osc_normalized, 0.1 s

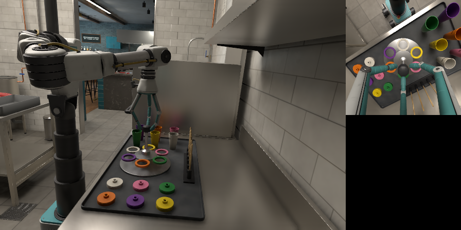R 484 -208 176, 0 0 -100, 86 51 1, 40, tips 0 -26 199, 23 13 199, -23 13 199. Base. Camera 639 -1027 462, -6 96 -26, 100 8 6

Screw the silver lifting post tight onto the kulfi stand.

[0.000, 0.000, 0.000, 0.001, 0.002, -0.006, 0.55, 0.000, 0.007, 0.000, -0.007, -0.003, 0.000, 0.007, -0.004, 0.000, 0.000, 0.000, 0.000]
